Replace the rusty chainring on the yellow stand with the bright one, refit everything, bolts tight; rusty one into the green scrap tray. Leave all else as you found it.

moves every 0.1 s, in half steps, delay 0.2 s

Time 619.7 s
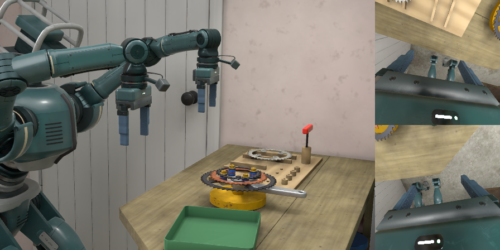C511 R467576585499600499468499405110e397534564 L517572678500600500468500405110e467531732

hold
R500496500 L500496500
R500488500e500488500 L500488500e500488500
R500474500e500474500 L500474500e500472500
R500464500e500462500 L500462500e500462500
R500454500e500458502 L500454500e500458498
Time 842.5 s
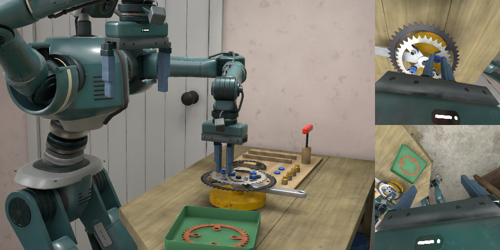C511 R476535505499600500425500434110e406503516 L526601597500600500410500543018e534539671

L500508500
L500510500
hold
L500502500
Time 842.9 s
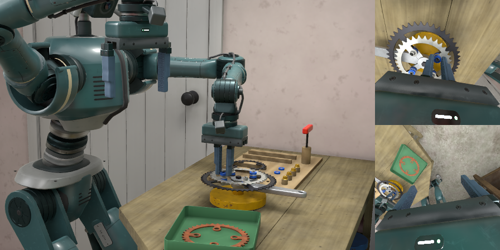C511 R476535505499600500425500434110e406503516 L526602597500600500410500543018e534540671

hold
hold
L500500500500500500510
L500500500500500500508
hold
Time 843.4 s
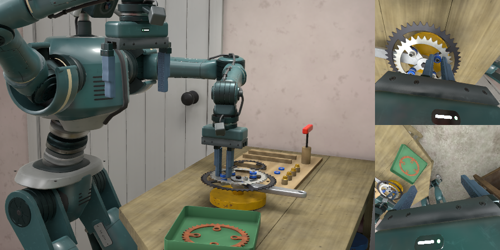C511 R476535505499600500425500434110e406503516 L526603597500600500410500543019e534540671

hold
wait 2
L502490502
L507480509
L521474527
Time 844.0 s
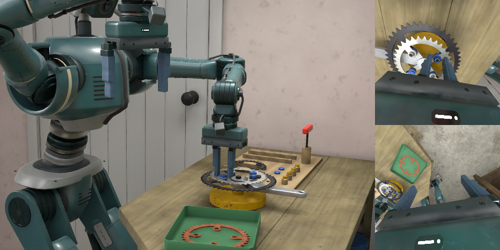C511 R476535505499600500425500434110e406503516 L526603597500600500410500543026e534540671

L534474547500502500503e508482547
L550482567e509486572
L562492581e505492581
L567500588e501498587
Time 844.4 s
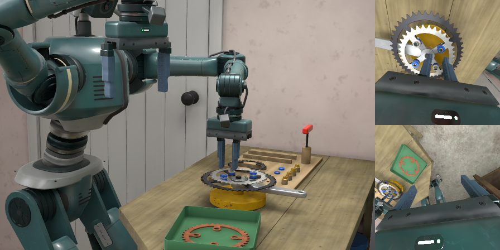C511 R476535505500600500425500433110e406503516 L531597605501600500410501543029e536537682

L567500588e495498582
Re500498500 L567500590
L567500590
L569500588
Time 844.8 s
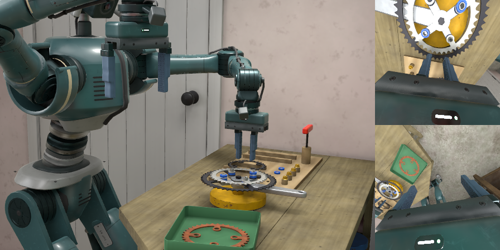C511 R476535505499600500425500434110e406504516 L544597622501600500410501543029e535536696

L567502588
L567502588
L563508585
L553524570
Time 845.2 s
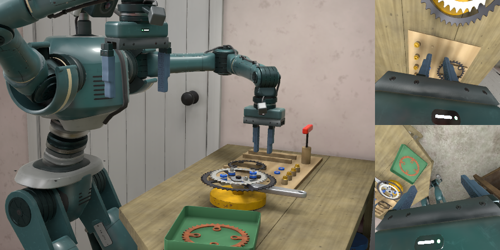C511 R476535505499600500425500434110e406503516 L561597644500600500410500544029e531537714

L542542552
L524558531
L510566513
L503552504
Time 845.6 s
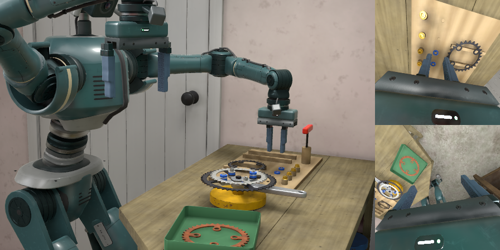C511 R476535505499600500425500434110e406503516 L571604659500600500410500543029e529541720

L500530500
L500514500
L500504500500498500500
hold
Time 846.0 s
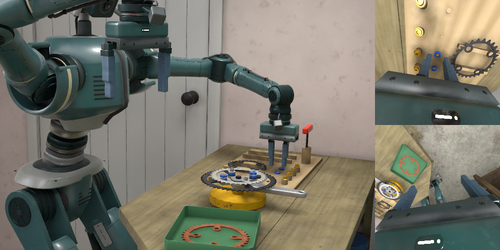C511 R476535505499600500425500434110e406503516 L572613660500600501410500544029e529544719

hold
hold
L500506498500500500497
L500512498
L500518500
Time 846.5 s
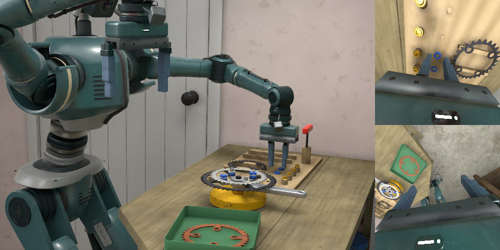C511 R476535505499600500425500434110e406503516 L572614660500600501410500543029e529544719

L500518500e503502494
L500516500e503500494
L500512498
hold
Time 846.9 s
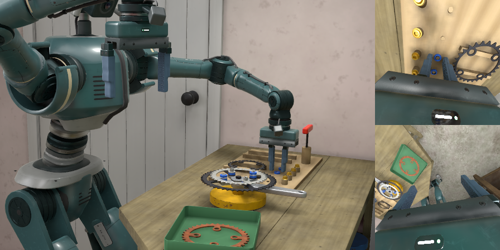C511 R476535505499600500425500434110e406503516 L572617660500600501410500543026e529545718

L500502500
L500500500500500500489
hold
hold
